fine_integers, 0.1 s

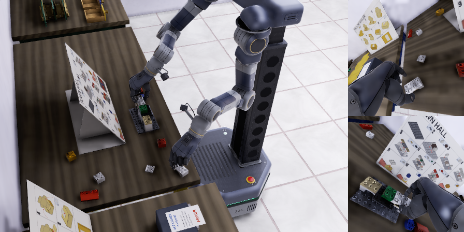R 478 34 78, 2 0 -100, 100 5 2, 16, tips 15 24 124, 15 64 125, 7 45 63, -11 43 56, -22 42 51. L 405 400 53, 2 1 -100, -91 -41 -3, 35, tips 15 -12 124, 15 -81 126, 6 -44 74, -10 -40 66, -22 -39 60. Base. Camera 732 1346 1243, -22 -69 -69, -96 29 1
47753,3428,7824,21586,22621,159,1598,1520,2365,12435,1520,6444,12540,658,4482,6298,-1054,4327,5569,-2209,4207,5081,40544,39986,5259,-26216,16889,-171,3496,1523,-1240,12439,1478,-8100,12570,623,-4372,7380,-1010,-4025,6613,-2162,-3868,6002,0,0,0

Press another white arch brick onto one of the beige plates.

47701,3455,7659,21578,22636,151,98,1699,4326,11954,1798,4676,11968,656,4493,6303,-1077,4361,5547,-2138,4123,5135,40551,39996,5248,-26217,16889,-174,3450,1528,-1248,12440,1486,-8191,12564,625,-4333,7323,-1012,-4032,6639,-2135,-3862,6008,2,20,-1
